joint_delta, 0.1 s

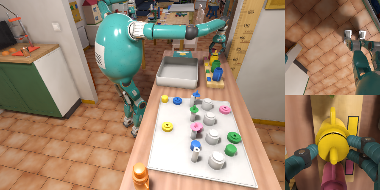R joints 73 69 -50 51 -97 95 46, 545 -519 954, -1 1 -100, -67 75 1, 38, tips 0 -28 145, 12 27 146, -12 27 147. L joints 95 101 -63 125 -65 96 -41, 329 330 1099, 0 -1 -100, 0 -100 1, 126, tips 0 75 145, 12 -74 147, -12 -74 147. Torso joints 475. Base. Camera -595 -1143 1475, 44 66 -61, 80 -59 -6

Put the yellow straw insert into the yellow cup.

R495499500500500495500485t500506499i500496499m500495499 B500500500
